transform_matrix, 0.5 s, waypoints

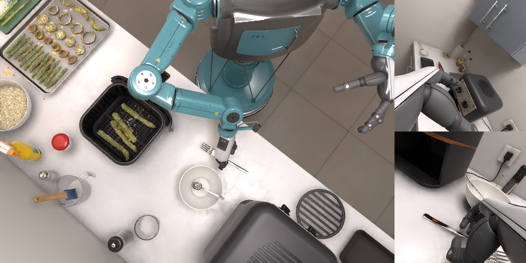R 530 -173 17, 18 25 -95, 80 -60 0, 11, tips 18 28 106, 18 66 108, 6 43 74. L 484 81 448, 45 -86 -26, -82 -51 26, 96, tips 15 12 123, 21 -106 124, 4 -106 125. Camera 639 -305 1221, -18 2 -98, 10 99 0
right matrix: 0.572 0.800 0.182 0.530 0.761 -0.601 0.245 -0.173 0.305 -0.002 -0.952 0.017; gripper: 0.011; thumb: 0.018 0.028 0.106; index: 0.018 0.066 0.108; middle: 0.006 0.043 0.074
left matrix: 0.352 -0.823 0.445 0.484 -0.103 -0.507 -0.856 0.081 0.930 0.255 -0.263 0.448; gripper: 0.096; thumb: 0.015 0.012 0.123; index: 0.021 -0.106 0.124; middle: 0.004 -0.106 0.125

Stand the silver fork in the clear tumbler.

right matrix: 0.572 0.800 0.183 0.536 0.761 -0.601 0.246 -0.179 0.307 -0.001 -0.952 0.005; thumb: 0.018 0.029 0.106
left matrix: 0.352 -0.824 0.445 0.484 -0.103 -0.506 -0.856 0.081 0.930 0.255 -0.263 0.448
